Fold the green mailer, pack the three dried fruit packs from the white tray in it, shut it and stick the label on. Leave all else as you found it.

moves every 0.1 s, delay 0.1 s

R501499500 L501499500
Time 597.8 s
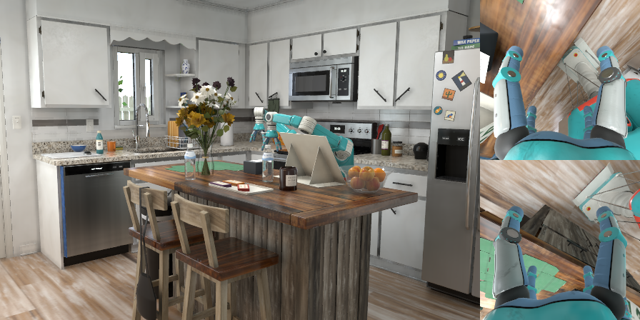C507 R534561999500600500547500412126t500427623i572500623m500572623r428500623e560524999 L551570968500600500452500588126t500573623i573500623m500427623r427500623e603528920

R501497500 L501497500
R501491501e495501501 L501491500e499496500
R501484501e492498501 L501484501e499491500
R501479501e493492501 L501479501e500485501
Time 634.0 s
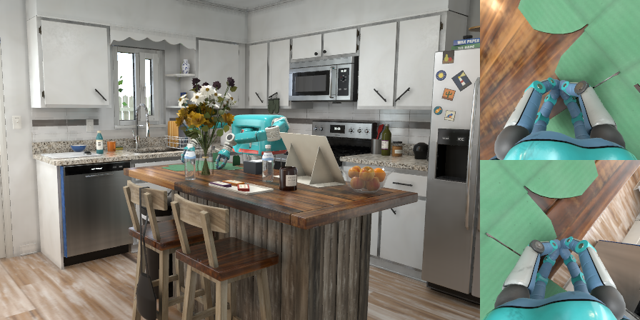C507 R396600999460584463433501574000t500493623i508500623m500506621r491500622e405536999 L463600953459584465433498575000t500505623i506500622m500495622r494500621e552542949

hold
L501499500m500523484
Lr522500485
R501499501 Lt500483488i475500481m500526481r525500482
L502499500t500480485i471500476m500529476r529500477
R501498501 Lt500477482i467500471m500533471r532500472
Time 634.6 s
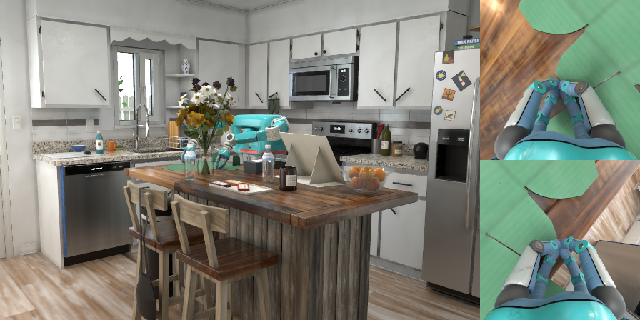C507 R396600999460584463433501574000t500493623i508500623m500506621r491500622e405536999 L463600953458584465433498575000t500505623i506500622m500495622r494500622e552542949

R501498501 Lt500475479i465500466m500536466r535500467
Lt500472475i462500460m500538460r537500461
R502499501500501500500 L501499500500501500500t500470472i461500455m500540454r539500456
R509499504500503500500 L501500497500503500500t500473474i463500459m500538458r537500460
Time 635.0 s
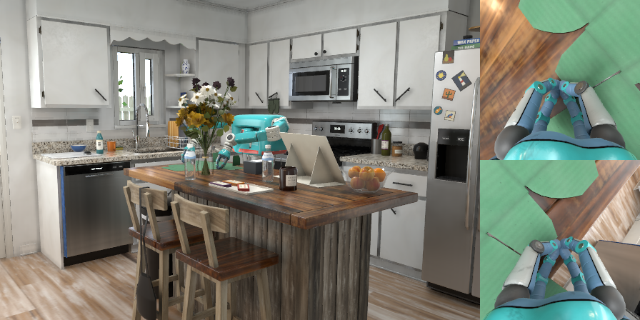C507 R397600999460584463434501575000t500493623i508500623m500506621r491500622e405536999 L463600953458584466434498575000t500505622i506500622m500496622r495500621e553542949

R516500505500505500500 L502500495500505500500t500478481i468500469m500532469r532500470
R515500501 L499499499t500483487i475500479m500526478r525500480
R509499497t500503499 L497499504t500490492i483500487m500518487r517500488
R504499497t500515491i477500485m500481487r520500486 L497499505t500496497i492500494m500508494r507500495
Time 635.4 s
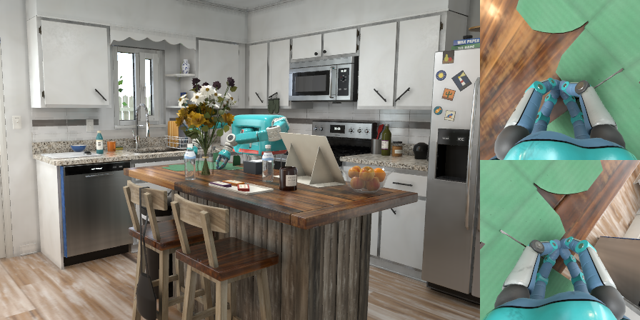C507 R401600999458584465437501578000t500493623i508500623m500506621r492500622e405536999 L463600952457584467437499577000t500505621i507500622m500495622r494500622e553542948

Rt500526480i464500466m500467469r534500468 Lt500501499i498500498m500502498r502500498
R504499497499500500500t500530472i459500454m500462457r539500456 Lt500501500r502500499
Rm500463458r539500457 L499500503t500487492i480500486m500520486r519500487
Lt500476481i465500468m500535467r533500470
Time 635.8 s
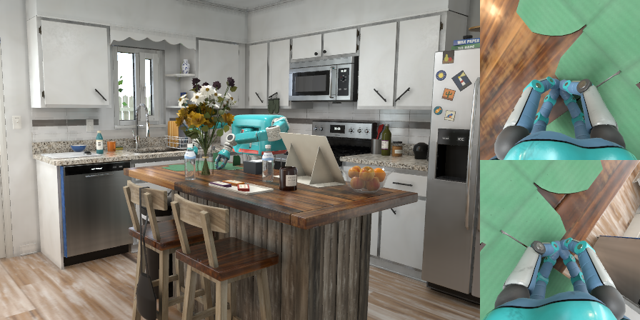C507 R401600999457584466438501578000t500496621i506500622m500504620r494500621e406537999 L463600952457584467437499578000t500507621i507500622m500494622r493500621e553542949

Ri461500456m500463459 Lt500470473i461500456m500540455r538500457
R503499497498499498500t500528474 L499500503501501502500i462500457
R503499497496499497500 L499499503503501503500r538500458
R503499498492499493500m500462459r539500458 L499499502509500507500t500472475i462500458
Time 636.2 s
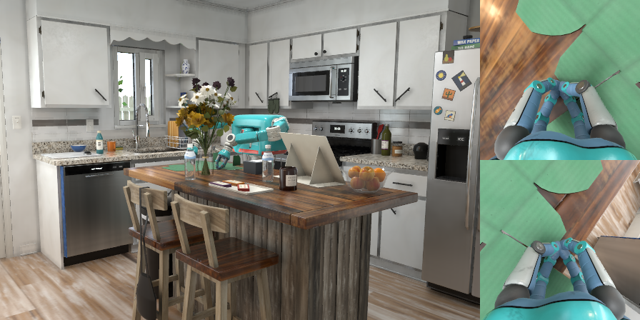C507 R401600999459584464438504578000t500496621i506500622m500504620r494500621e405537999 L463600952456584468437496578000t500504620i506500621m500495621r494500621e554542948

R503499499487499489500 L500499501514500511500m500539456
R503499500484499487500 L500499502515501513500r539500458
R503499500483499487500m500462458r539500457 L500499502516501513500t500472475i461500457
R503499499484499487500 L500498503516500513500
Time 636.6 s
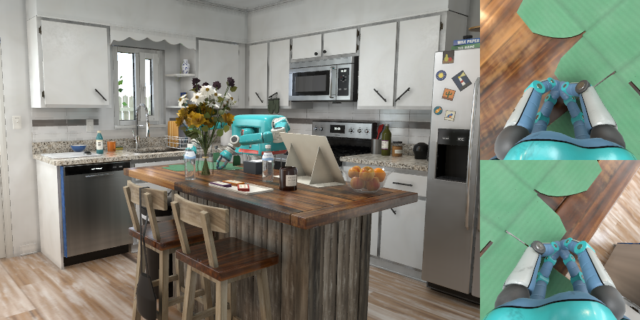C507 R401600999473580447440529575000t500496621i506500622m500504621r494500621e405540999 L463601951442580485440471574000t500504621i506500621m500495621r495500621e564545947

R503499499485499488500 L499497503515500513500
R503496498489499492500 L498495504511501509500
R504494497493500495500 L498493504506501505500
hold
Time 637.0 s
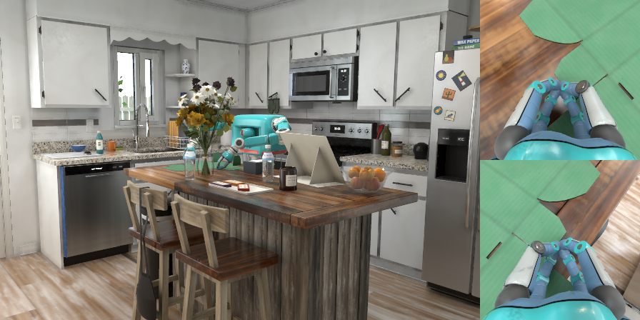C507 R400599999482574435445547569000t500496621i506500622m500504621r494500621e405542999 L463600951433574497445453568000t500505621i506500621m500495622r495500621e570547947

Rt500526476i463500460m500464462r537500461
R504498497499499500500t500521482i468500470m500470472r532500471
Rt500516488i474500479m500476481r525500480
R504498497t500510493i483500488m500484489r517500489
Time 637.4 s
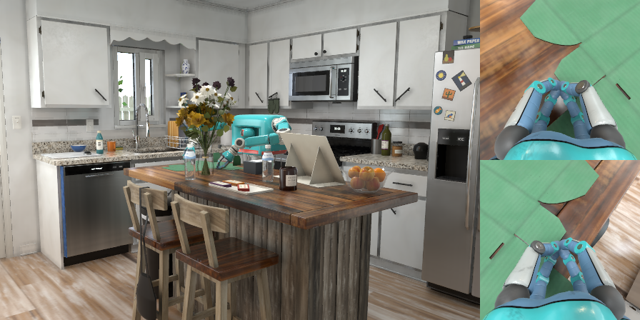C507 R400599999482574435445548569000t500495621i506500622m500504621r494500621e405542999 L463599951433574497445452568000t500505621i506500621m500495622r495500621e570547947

R504496497500499500500t500503497i492500495m500494496r507500496 L498496505499500500500t500473477i463500461m500537460r536500462
R505493497501499501500t500499499i498500498m500500499r501500499 L498493506498500499500t500478483i468500471m500532470r531500472
R506488495501499501500 L496489507t500484488i475500480m500526479r524500481e494492499
R506485494501500501500i497500498r501500499 L495485508500501499500t500490493i483500489m500518488r516500490
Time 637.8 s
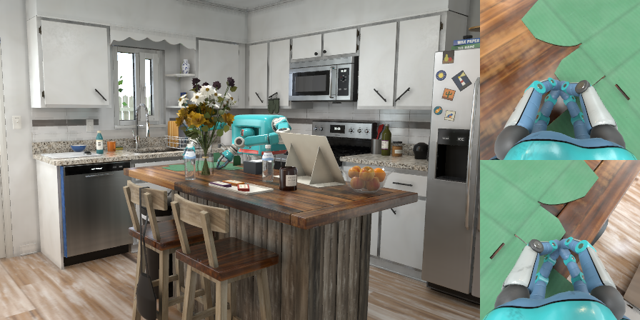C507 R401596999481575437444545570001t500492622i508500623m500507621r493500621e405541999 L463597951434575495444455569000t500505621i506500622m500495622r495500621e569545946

R508482491501500501500m500498499 L494483511499501499500t500496497i492500495m500508494r507500496
R510482489501499501500m500498499 L492483513t500500499i498500499m500502498r501500500
R512482487501499501500e499491485 L490483515499501500500t500500499i498500499
R513485486e499490484 L489485517499501499500r500500499
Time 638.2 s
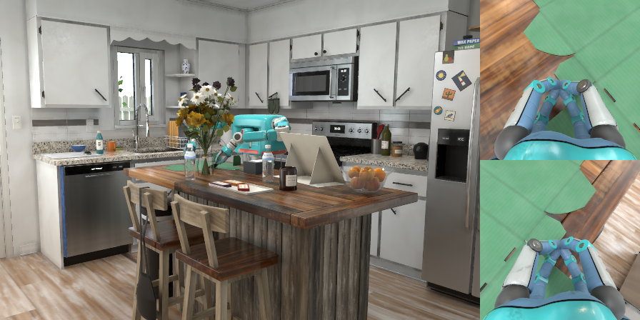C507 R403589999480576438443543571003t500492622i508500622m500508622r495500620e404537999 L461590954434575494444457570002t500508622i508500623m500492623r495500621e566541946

R514487484501500501500t500501499i496500498e500494480 L487488519499500498500i497500498r499500500
R515490482502500501500r499500501 L485490521499500498500
R516494479502500501500r498500501 L484494522499500498500
R516499479502500502500 L484500523498500498500t500499499i496500498
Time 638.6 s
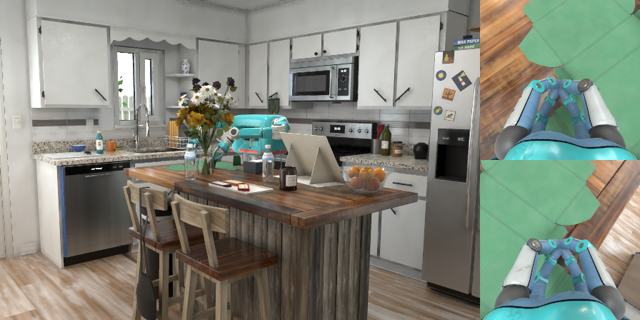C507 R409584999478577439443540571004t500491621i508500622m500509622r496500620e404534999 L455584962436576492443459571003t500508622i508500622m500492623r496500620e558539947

R516503478503500502500 L484504523497500497500m500504498
R516507478504500502500 L484507522497500497500
R515509479504500503500 L484507520497500497500t500492496i488500493m500513492r508500495
R514509482503500504500t500513493i481500488m500481488r514500491 L486509519497500497500r508500496
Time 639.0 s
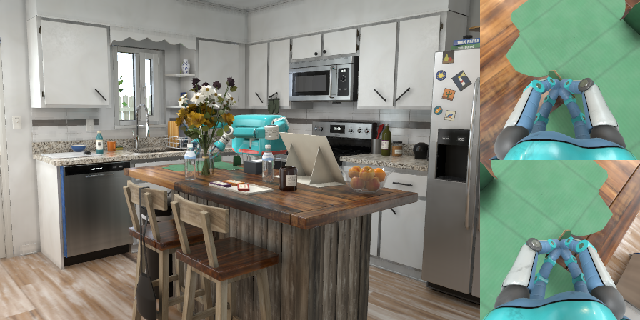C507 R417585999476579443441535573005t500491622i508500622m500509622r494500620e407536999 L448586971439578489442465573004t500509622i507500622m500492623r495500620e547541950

R512512484503500503500t500524483i467500471m500467471r528500475 L487512517497500497500t500490496i487500493m500515492r510500495
R510514486503500502500t500529477i463500462m500462461r533500466 L489515515497500498500t500490495i486500492m500516491r511500494
R508516489503501502500t500530473i463500457m500461456r535500461 L491516512497500498500t500489495m500517491
R507517491502501503500t500529474i463500458m500461457r535500462 L493516509497500498500t500488494i484500491m500518490r513500493
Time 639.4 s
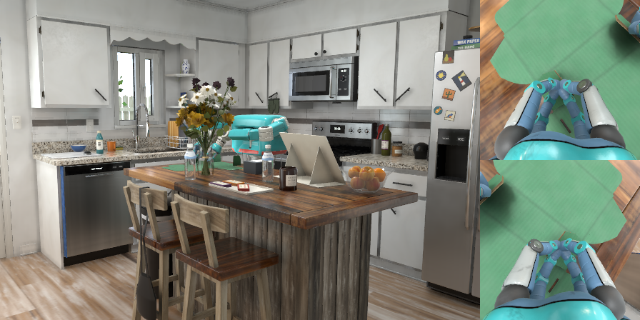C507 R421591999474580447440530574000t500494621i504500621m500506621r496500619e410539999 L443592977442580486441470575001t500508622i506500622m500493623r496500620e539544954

R505516494502500503500 L496514507497500498500t500487493i483500490m500519488r514500492
R503513497502500502500t500529474 L497513505t500486492i482500488m500521486r516500490
R503508498t500525480i467500467m500464466r532500470 L499509504499500499500i481500487m500522485r517500489
R502505499t500524481i467500469m500465468r531500472 L500505502t500484491i479500486m500524484r519500488
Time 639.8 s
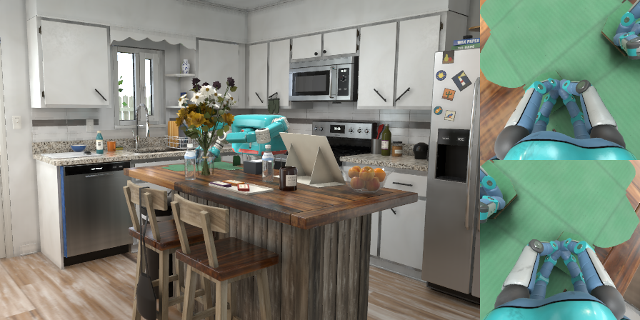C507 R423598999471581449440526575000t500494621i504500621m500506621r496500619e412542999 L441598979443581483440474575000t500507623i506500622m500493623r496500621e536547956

Rt500527478i465500464m500463463r534500467 Lt500484490i478500485m500524484r520500487
R500499501t500530474i462500458m500460457r536500461 L501501502t500483489i477500483m500525482r521500485
R499489502501500500500i462500457m500460456 L502491500t500482488i476500482m500526481r522500484
R497476504 L504479498i475500481m500527480r523500483
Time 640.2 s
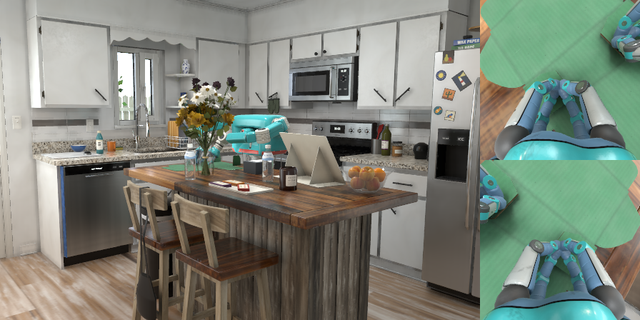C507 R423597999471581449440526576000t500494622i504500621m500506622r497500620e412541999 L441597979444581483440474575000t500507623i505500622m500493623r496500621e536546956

R494466509t500527476i464500461m500462460r534500464e494477508 L507467492499500500500t500488492i483500488m500520487r515500490
R492464514501500501500t500527477i465500463m500463462r534500466 L511464488498500499500t500491495i488500493m500514492r510500495
R486468520t500530473i462500457m500460455r536500460 L515466482t500490495i487500492m500516491r511500494
R482473524501500499500i462500458m500460457r536500461 L520472478501499499500t500489494i486500491m500517490r512500493
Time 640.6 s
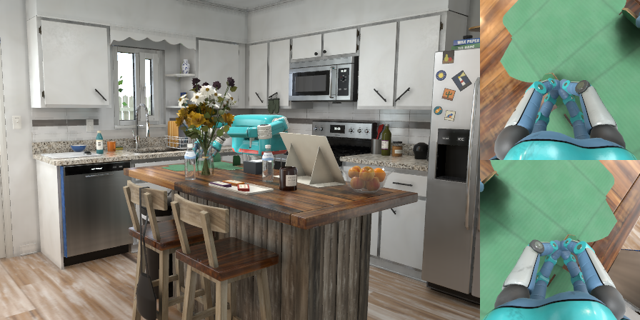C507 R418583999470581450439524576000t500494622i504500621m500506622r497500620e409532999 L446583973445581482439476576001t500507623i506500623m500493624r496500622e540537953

R482478530501503495500i462500457m500460456r536500460 L526479475505497498500t500488493i484500490m500519488r514500491
R483485535502506491500 L530485475509494496500t500487492i483500489m500520487r515500490
R486493536503508487500 L531493478512492495500t500486491i482500488m500521486r516500489e530490490
R491498527502507489500t500525479i466500466m500464465r532500469 L523498485510494496500t500487492i483500488m500520487r515500490e521495494
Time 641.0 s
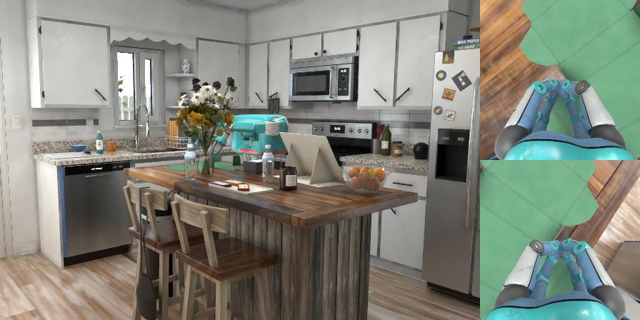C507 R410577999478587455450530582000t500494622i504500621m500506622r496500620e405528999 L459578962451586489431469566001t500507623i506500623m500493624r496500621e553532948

R497500512t500520485i472500476m500470475r526500478 L511499493505497498500t500494496i493500495m500510494r505500497e508498498
R499499502500501499500t500514490i480500484m500478483r519500486 Lt500497498i496500498m500506497r501500499e501500500
Rt500508495i488500492m500486492r510500494 Lt500497498i496500498
Rt500501499i498500498m500496498r501500500
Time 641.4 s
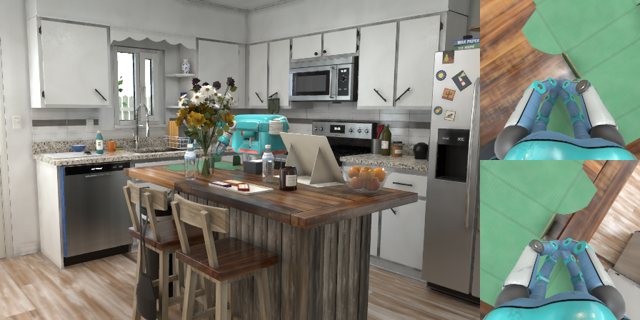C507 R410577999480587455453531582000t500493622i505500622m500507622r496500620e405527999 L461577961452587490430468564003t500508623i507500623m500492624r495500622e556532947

Rt500500499i499500498m500497498r499500500
Ri498500498
R500498502500500499500 L502498500m500506496 B500500500
R499498506500501498500 L504498500502499499500
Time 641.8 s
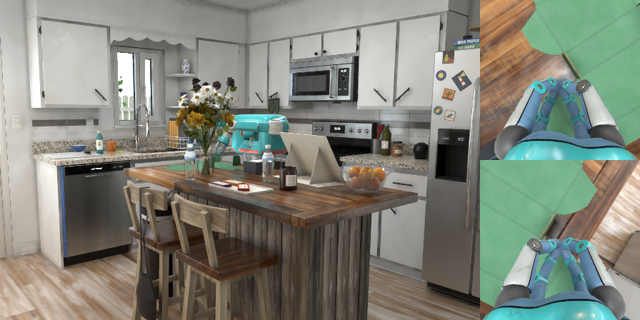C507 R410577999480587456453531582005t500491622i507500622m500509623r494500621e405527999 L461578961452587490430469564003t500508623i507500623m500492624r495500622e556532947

R497499513501503495500 L510499497505497497500
R495500523502506490500i497500499 L519500489509494496500t500497498
R491501531503509486500t500503499 L527501484513491495500r502500499
R490501533503510485500 L530501483514490494500
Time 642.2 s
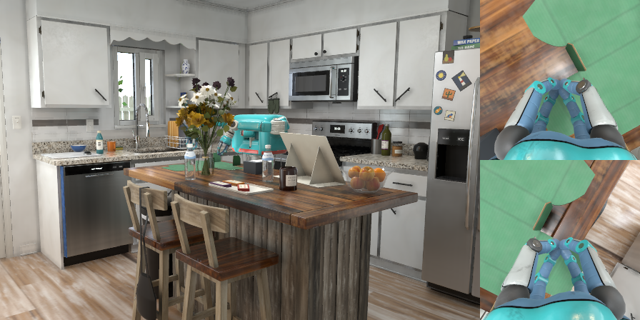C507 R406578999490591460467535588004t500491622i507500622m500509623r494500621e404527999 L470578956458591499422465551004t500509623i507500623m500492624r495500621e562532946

R490502533503509485500 L529501483514491494500
R490502533502509484500 L529501482515491494500
R490502533502510484500 L529502482515491494500
R490502533503510485500 L529501482514491494500
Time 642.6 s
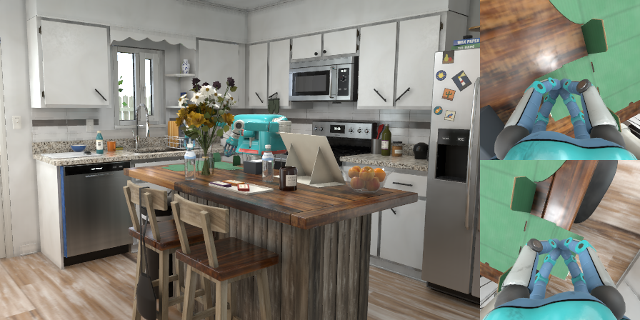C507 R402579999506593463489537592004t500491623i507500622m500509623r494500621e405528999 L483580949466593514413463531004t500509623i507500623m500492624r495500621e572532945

R493504532503509485500 L529504485514491493500
R498510529503509485500 L529510491514491493500m500506497
R506517526503509485500i496500499 L526517499513491494500
R514525521503508486500 L523525509512492495500
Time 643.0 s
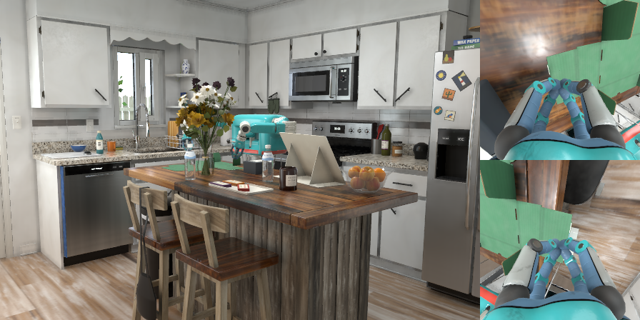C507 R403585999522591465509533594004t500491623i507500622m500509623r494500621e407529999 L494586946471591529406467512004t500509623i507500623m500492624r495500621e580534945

R517525515502506490500 L518525514510494496500
R511514507501503495500i496500498 L510514508505497497500
Rt500504499 L503503503502499499500
hold
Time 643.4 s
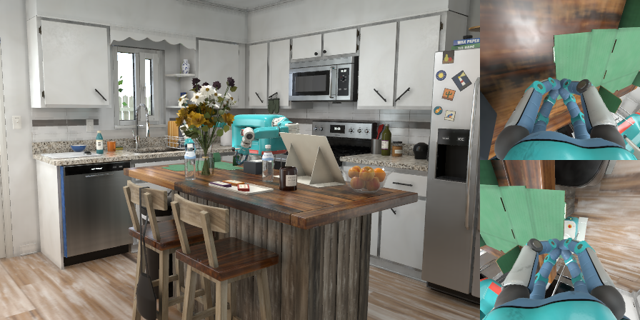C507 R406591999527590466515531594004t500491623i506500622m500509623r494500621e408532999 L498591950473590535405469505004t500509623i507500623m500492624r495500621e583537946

hold
hold
Rt500503498r502500500
hold
Lr501500499
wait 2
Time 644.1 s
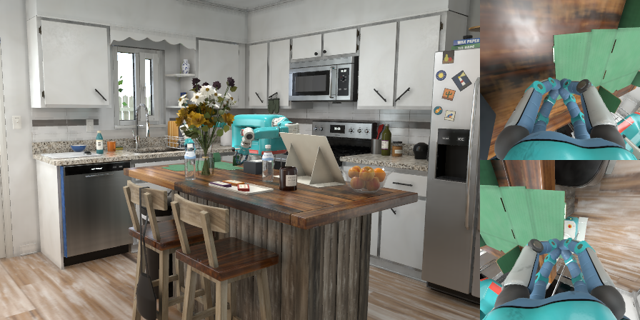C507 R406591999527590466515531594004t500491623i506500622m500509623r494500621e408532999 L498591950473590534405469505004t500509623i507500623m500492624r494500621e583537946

R500503500495500496500t500504498 L500501501
R500507500490500491500 L500504502
R499509501488500490500 L500506502
R499508500488500491500 L500505502
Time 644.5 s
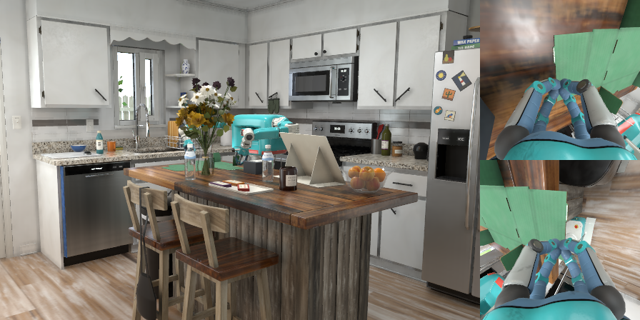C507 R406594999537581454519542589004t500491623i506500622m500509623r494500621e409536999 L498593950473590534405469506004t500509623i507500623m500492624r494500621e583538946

R500508500488499491500 L500505501
R500509500488499490500 L500505502500499500500
R499509500488500490500i496500498 L499504502
R499508499488500490500 L500504502
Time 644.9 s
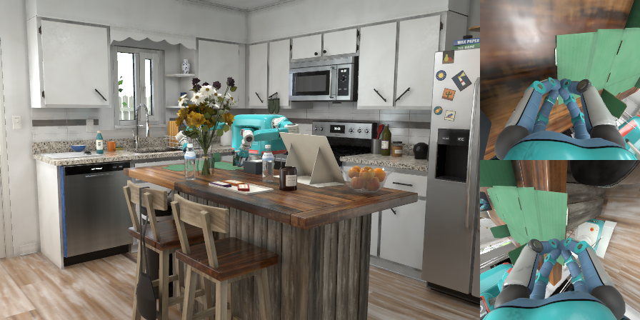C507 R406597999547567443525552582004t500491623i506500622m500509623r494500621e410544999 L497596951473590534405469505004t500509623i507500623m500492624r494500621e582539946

R500507500487500490500 L500504501
R501506500487500489500 L500504501
R500505501487500489500 L500504501
R500504501486500489500 L500504501
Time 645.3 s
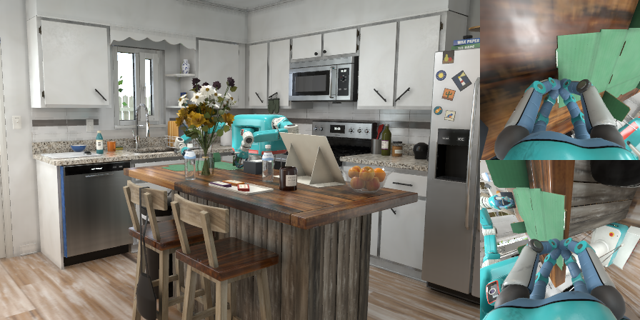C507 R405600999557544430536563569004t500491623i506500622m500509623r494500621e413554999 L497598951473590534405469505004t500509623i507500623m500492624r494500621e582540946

R500504501486500489500 L500503501t500496498
R501505500487500490500 L500503501
R501505500492500494500 L500503502
R502504499 L499503503
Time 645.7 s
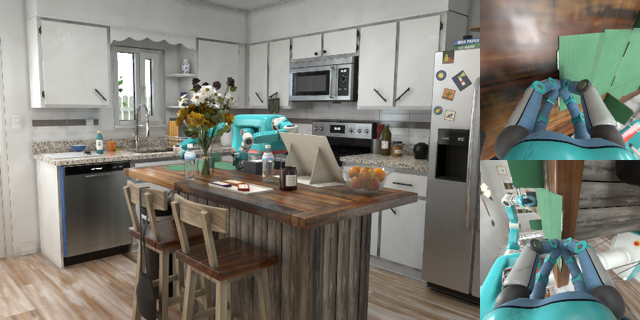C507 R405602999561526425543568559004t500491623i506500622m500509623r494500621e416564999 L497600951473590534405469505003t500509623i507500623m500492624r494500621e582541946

R504501496i495500498 L498502505
R506500494 L496501507m500505497
R507499494
R507498494
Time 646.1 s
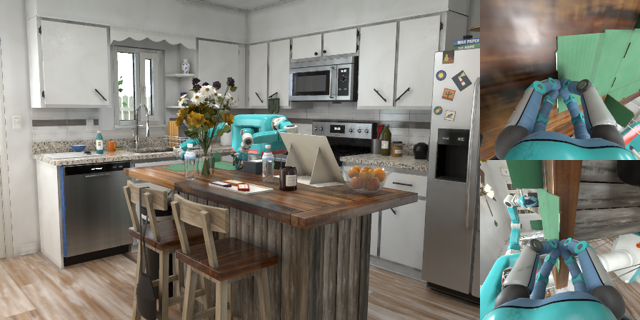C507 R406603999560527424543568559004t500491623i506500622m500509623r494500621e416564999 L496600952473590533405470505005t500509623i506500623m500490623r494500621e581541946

hold
L498501505
hold
Rm500494498 Lm500507497
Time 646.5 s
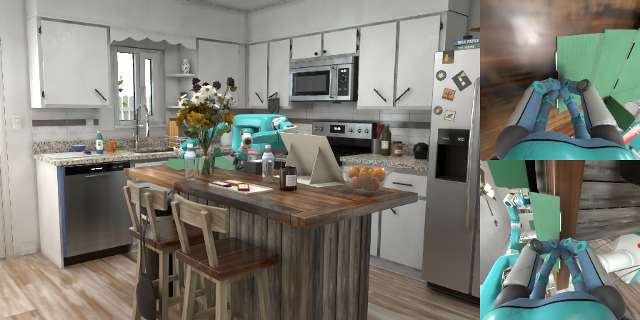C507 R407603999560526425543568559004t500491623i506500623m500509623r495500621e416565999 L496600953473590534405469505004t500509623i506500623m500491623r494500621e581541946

R502498498501499500500 L499501504501500501500
R503498498502499501500 L499501504503500502500r502500499
R503497498504500504500 L499501503506500505500
R502495498506500506500e494484502 L499501502509500507500
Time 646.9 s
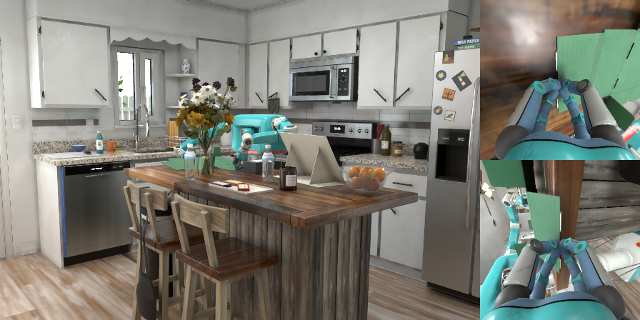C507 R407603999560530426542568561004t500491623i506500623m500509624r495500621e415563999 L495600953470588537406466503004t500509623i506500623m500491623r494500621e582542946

R502494498508500506500 L500501501510500508500
R502495499508500506500 L500501501510500509500
R503495499508500507500 L500500501510500509500i495500498m500507498
R502494499508500507500 L500499501510500508500
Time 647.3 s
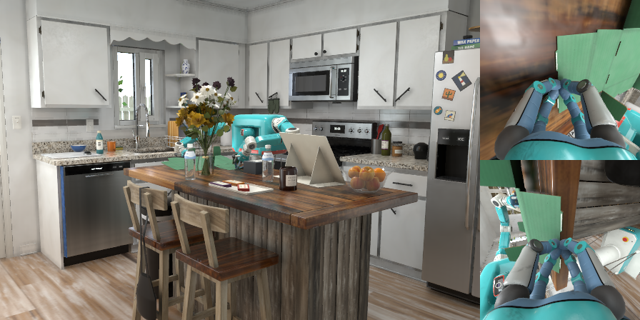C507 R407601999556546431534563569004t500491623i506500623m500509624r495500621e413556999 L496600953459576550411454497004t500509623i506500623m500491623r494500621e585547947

R502493499508500506500 L500497502507500505500
R502493498507500506500t500507497i492500496m500491495r505500498 L499495502503501503500m500507497
R502495499505500504500m500490495
L499497502501500501500
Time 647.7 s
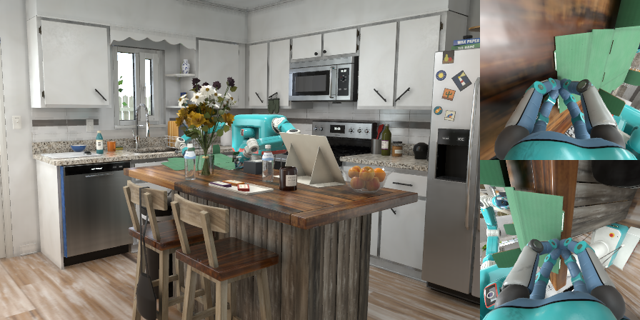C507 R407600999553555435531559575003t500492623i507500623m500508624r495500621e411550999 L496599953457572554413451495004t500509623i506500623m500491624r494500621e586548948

Rm500490495r506500497
Rt500507496i491500495m500489494
R501498500499500499500r507500497 L500498502500500500500
R500499502495500497500t500503498i496500497m500494496r502500499 L501498501498500499500
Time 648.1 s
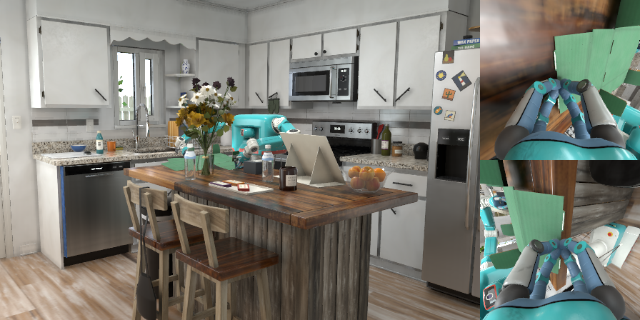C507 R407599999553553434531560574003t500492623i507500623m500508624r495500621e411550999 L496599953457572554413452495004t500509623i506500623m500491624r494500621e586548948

R499501503491499494500t500495500i506500499m500504499r492500501 L502498499496500497500
R498502504488499490500t500490500i511500500m500510500r487500502 L502498499493500495500
R497503505487500488500i513500501m500510500r486500502 L501498499491500493500
R496504506486500488500t500493500i512500501 L501498500489500491500
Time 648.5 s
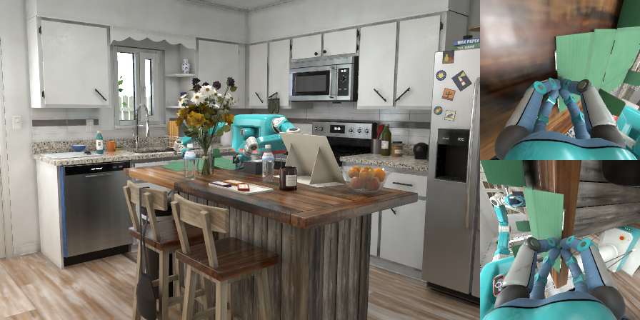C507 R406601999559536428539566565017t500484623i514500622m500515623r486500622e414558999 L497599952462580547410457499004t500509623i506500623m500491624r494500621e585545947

R496504505486500489500t500497500i509500501 L502498500489500491500
R498502504i502500500 L501498499493500494500
R500500502497500498500i499500500 L501498499497500498500
R501498500 L501499500
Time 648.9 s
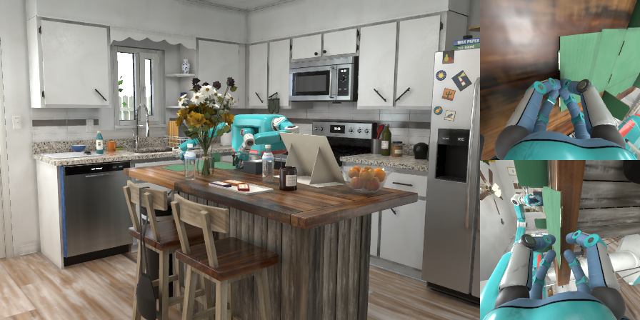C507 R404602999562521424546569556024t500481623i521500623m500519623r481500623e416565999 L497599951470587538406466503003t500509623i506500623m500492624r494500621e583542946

Ri498500500
R501499499
R505501491499499499500 L500499501498500499500
R509503484498499498500 L500500501497500497500
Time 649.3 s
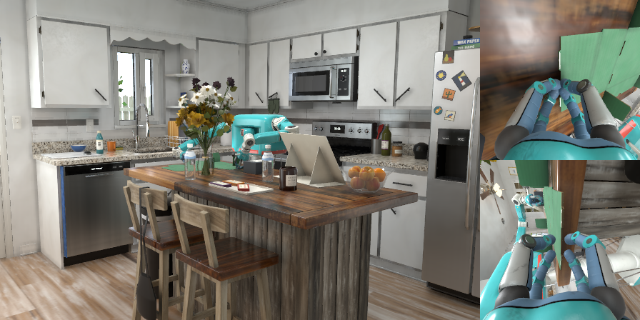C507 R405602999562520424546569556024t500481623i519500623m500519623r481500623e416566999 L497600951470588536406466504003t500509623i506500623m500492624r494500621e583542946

R510502484 L500502501497499498500
R509500488499500500500 L500502501498499499500
R508497492 L501501501499500499500t500495498
R505497495
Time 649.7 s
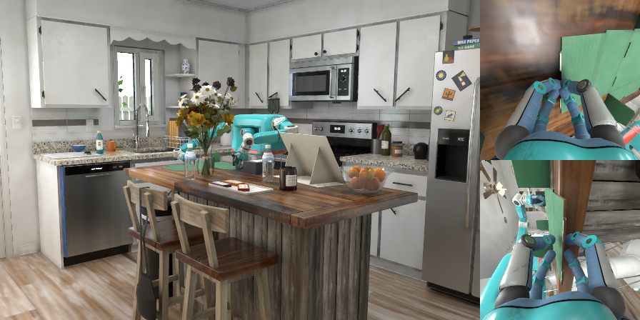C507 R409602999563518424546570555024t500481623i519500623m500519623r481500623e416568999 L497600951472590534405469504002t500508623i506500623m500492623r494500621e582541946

R502498498
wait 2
Rm500499500 Li496500497
Rt500505500i495500500m500495500r505500500
hold
